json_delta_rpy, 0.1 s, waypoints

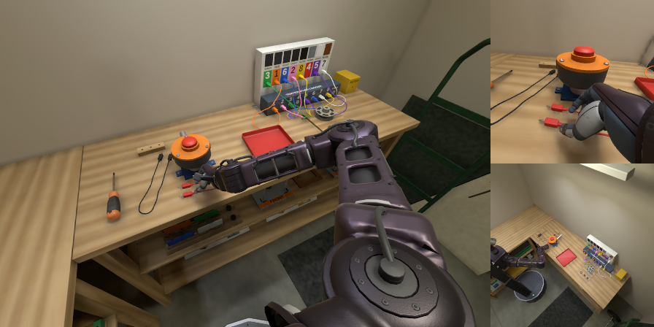R 518 -166 41, 28 52 -81, 88 -47 0, 13, tips 13 22 105, 13 58 105, 5 37 62, -8 33 55, -18 32 50. Base. Head -37 46. Camera 115 -51 547, 56 -42 -72, -60 -80 0

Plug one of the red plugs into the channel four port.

{"arm": {"position": {"x": 1.0, "y": 4.8, "z": -6.4}, "rotation": {"roll": 0.1, "pitch": -0.1, "yaw": -0.4}, "thumb": {"thumb_x": -0.1, "thumb_y": 0.2, "thumb_z": 0.0}, "index": {"index_x": 0.0, "index_y": 0.6, "index_z": -0.2}, "middle": {"middle_x": -0.1, "middle_y": 0.1, "middle_z": 0.2}, "ring": {"ring_x": -0.1, "ring_y": 0.3, "ring_z": -0.7}, "little": {"little_x": 0.2, "little_y": 0.0, "little_z": 0.1}}, "base": {"forward": 0.3, "left": -0.4, "turn_left": 0.0}}
